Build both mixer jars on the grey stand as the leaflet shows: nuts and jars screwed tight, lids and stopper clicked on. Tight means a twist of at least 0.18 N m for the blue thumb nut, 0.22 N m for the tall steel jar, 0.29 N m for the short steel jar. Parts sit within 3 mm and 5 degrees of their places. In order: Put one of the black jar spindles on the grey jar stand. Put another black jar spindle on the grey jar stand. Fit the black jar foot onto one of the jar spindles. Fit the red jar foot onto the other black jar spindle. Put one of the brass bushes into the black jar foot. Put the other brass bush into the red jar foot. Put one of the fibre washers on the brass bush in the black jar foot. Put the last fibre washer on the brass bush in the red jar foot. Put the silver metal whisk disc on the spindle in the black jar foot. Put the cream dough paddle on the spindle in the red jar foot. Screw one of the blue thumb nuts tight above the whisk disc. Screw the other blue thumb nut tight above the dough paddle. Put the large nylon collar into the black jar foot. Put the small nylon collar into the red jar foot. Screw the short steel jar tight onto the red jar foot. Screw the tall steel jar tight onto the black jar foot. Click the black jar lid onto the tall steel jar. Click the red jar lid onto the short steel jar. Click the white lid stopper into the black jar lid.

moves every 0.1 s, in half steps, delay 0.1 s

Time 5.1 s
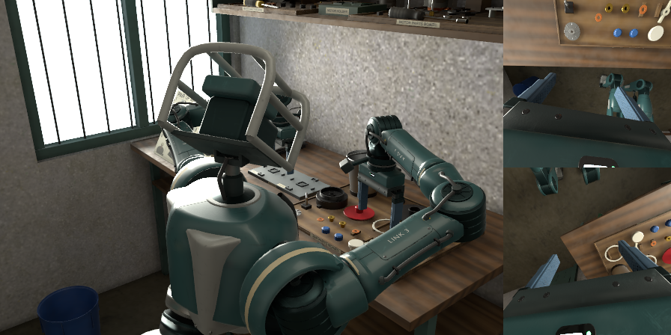C522 R572638514500600500461500592110e585596441 L518637598501600500541500409110e445596585

hold
B501501501
B502503503
B503506507
B505509511
B508512515
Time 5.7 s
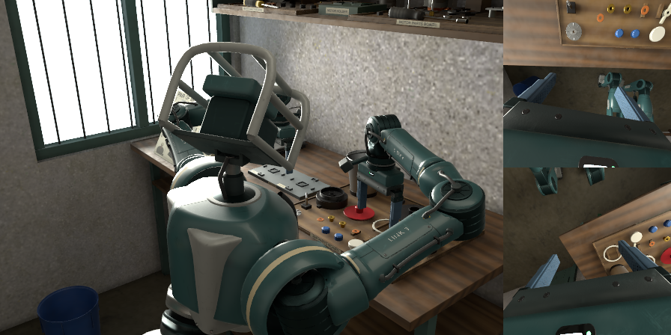C522 R571638517500600501459500591110e585596446 L516637601500600500542500409110e443596587

B510515518
B511519521
B512522524
B513524527
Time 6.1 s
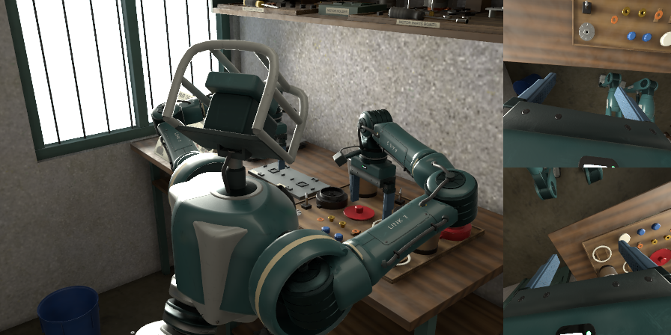C522 R569638530500600500454500589110e587596461 L509636611500600501547500412110e436596593

B515526530
B516528533
B518530535
B519532538
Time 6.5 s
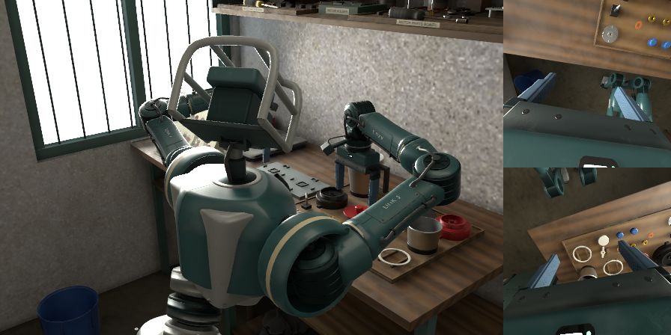C522 R563638551500600500446500584110e587596485 L496637626500600500555500417110e425596602

B520534540
B520536542
B521538543
B521539544
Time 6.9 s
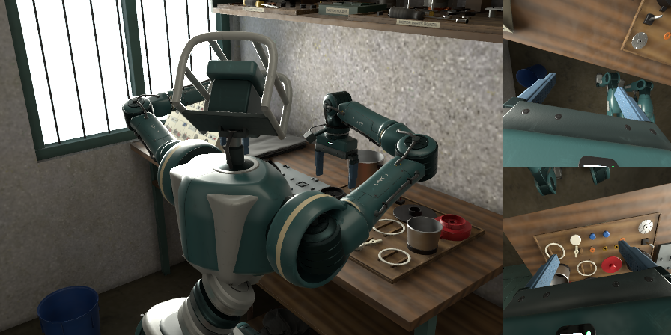C522 R552638578500600500436500577110e584596516 L477637644500600501565500424110e408596611

B522540545
B523540546
B523540546
B523541547
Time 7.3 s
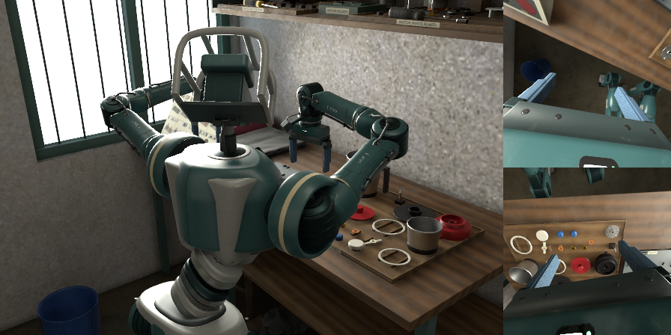C522 R536638606500600500426500567110e577596549 L453637661500600501575500434110e389596619

B522541547
B522540546
B522539545
B522539545
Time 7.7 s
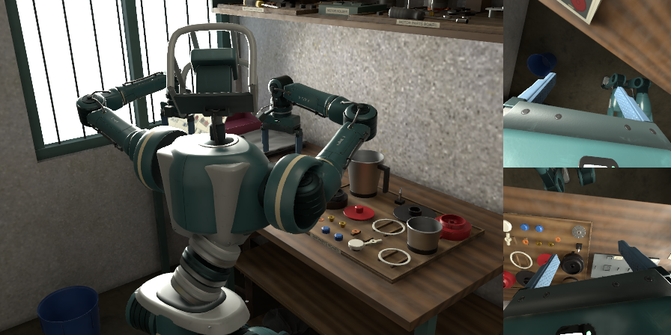C522 R516638632500600500417500556110e564596581 L426637674500600501583500445110e369596624

B522538544
B521537542
B520535540
B519534539
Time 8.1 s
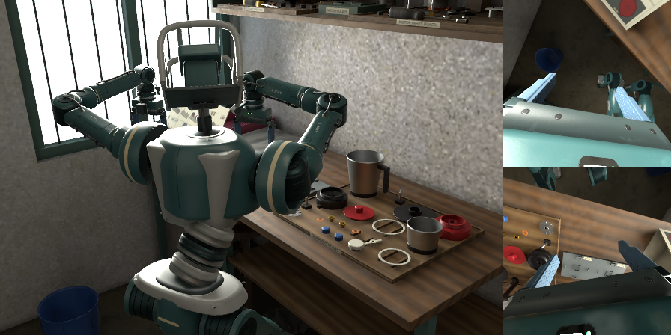C522 R495638654500600500411500545110e549596609 L399637684500600501590500456110e350596627

B518531536
B517529534
B515527531
B514525529
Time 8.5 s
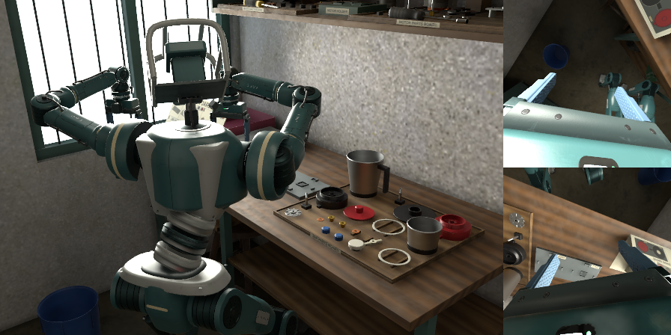C522 R475638669500600500406500535110e534596630 L377637689500600501594500466110e334596627

B513522525
B511519522
B510516519
B508513516
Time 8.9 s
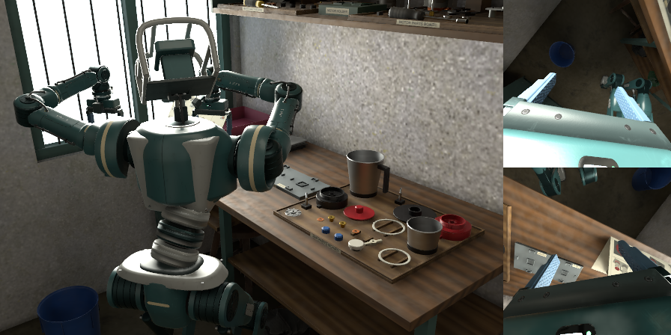C522 R460638678500600500404500528110e523596643 L361637691500600501596500473110e324596626

B506511513
B504508509
B503504505
hold
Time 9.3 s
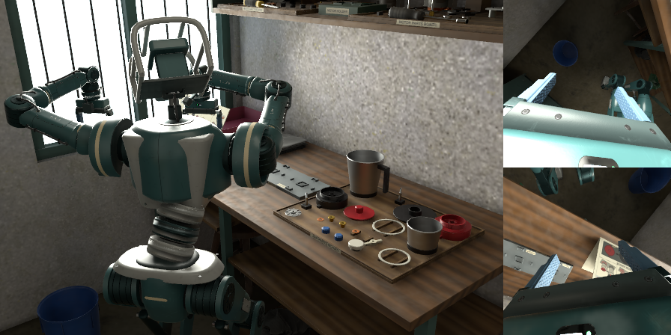C522 R453638682500600500403500525110e518596648 L353637691500600501597500477110e320596625

hold
hold
hold
hold
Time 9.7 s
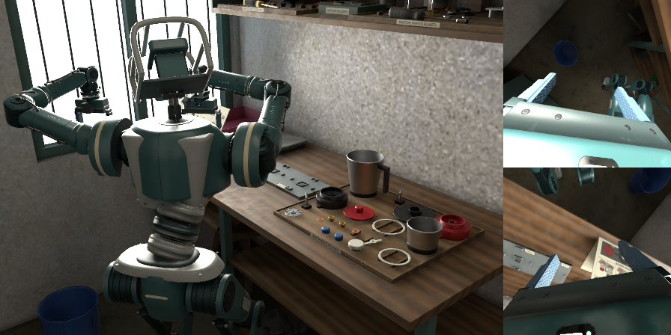C522 R453638682500600500403500525110e519596648 L354637692500600501597500477110e320596625

E497501
E481504
E453509
E420515
E389521
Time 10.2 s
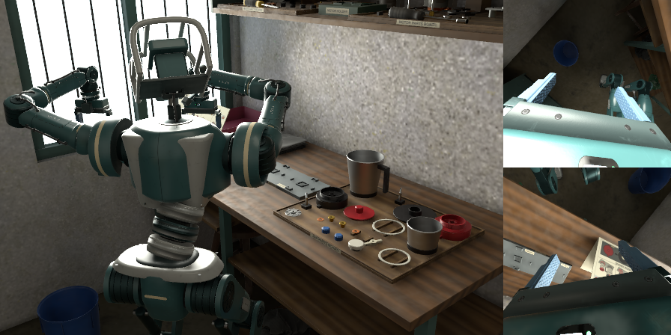C522 R453638682500600500403500525110e519596648 L353637692500600501597500477110e320596625

E366526
E353528
E351528
E360526
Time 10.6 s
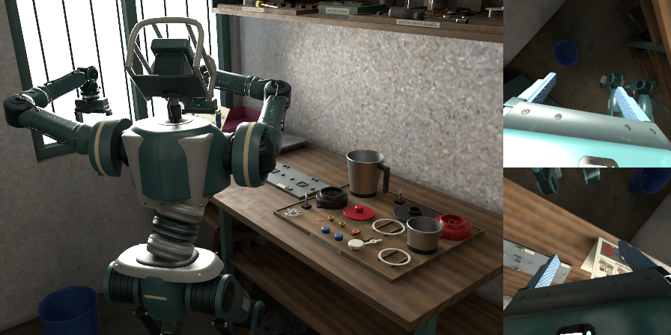C522 R453638682500600500403500525110e519596648 L353637692500600501597500477110e320596625

E381523
E410518
E445511
hold
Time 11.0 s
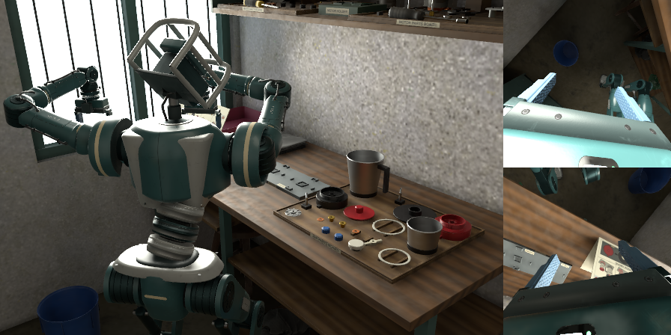C522 R453638682500600500403500525110e519596648 L353637692500600501597500477110e320596625

hold
hold
hold
hold
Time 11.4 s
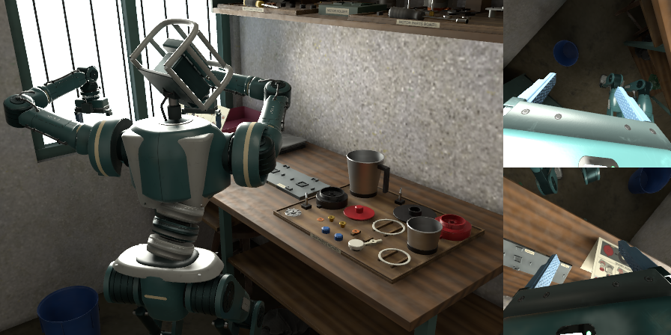C522 R453638682500600500403500525110e519596648 L353637692500600501597500477110e320596625

hold
R520506488500510500460 L486500483500498500500e492514485
R541512477500520500460 L473502467500496500500e483530470
R550516471500524500460 L474506460500494500500e482528462
R552516473500526500460 L477510459499494502500e489502454
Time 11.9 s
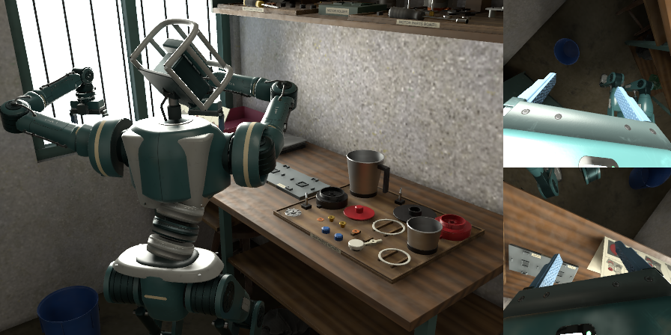C522 R460640678500600501407500536091e527596646 L349637686500600501598500480110e317601620

R553518471500526500460 L475512458499494502500
R564520465498530499460 L472516446499494502500
R576524456498538499460 L470526433499492502500
R584526453500542500463 L472534427498490499500
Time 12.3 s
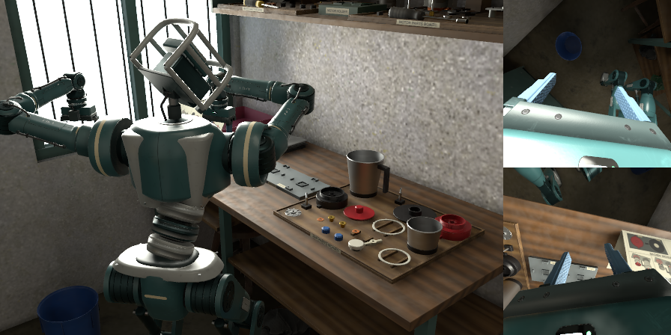C522 R474645671500600501418500557055e541598640 L343641674500600501599501485110e317594604

R587526453500542500500 L478538427498490499500e512482414
R587526453497542500500 L484542432499492502500e512494424
R584526453497542500500 L487542437499492502500
R584526453498542499500 L491534448500492500500
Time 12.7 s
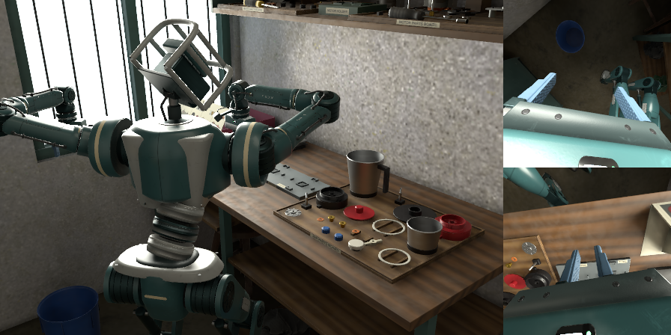C522 R492650660499600500440499580027e559602626 L339650659500600500600500492110e320591587

R585526451500542500500 L495526462500494500500
R585528454500542500500e560518410 L498516477
R585528454498542499500
R584526453498542499500
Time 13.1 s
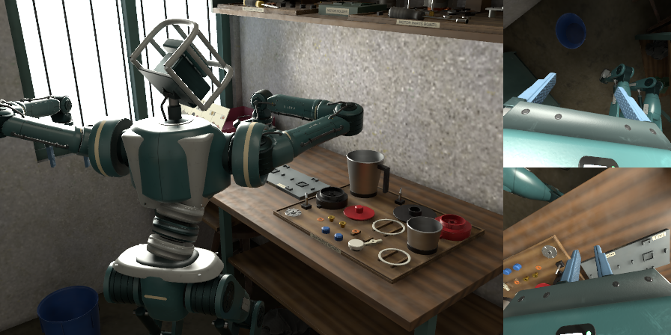C522 R511656650499600501468499595027e572607607 L339654654500600501600500495110e322590581

R584526453498542499500
R585526454498542499500
R585526454500542500500
R580528455500540500500
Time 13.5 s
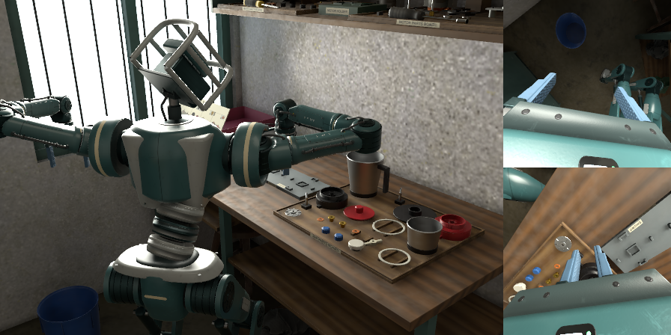C522 R529662640499600500500500600027e579614583 L339654654500600500600500495110e322590582

R574532458500538500500
R554536470498532499500
R533538483498524499500
R516526493500514497500
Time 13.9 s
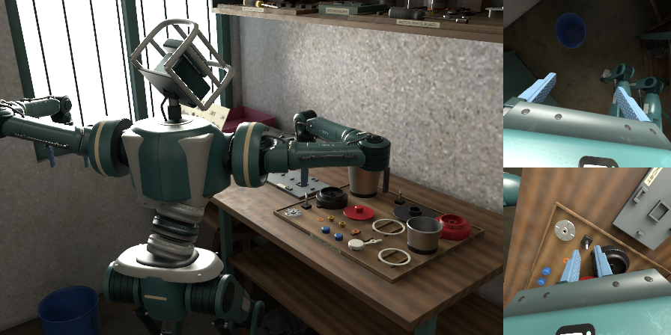C522 R542670633500600500524500597027e579618568 L339654654500600500600500495110e322590582

R505510497
R500502500500500500500
R499500502
hold
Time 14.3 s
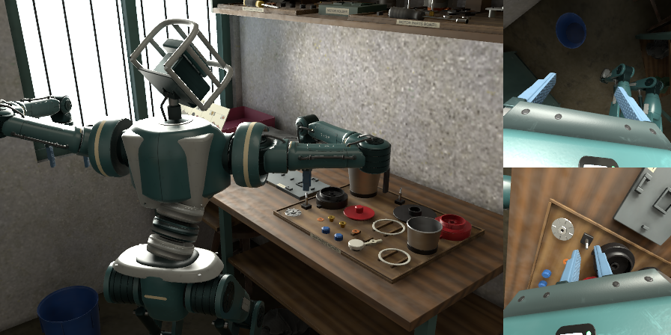C522 R542671632500600500526500597027e579618567 L339654654500600500600500495110e322590582

R500512500
R500528500
R501540498
R500546500
